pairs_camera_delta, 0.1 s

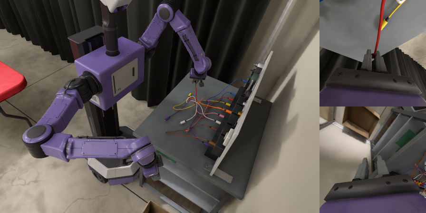R -16 268 775, 21 64 74, -20 -72 67, 27. L 231 -167 1274, -4 32 95, -99 -12 0, 12. Base. Camera 1674, 8 -69 -72

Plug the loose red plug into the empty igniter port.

R: position x=+0 y=+0 z=+0 | L: position x=+1 y=-2 z=-2 grip=-12 | base forward=+0 left=+0 turn_left=+0.0
